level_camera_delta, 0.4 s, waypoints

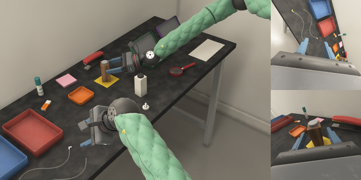R -151 910 1303, -98 21 -6, -6 0 100, 70. L -179 756 714, -64 71 31, -10 -47 88, 50. Camera 986, -2 63 78, 100 3 0

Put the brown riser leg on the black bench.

R550460500501499484500 L500500500
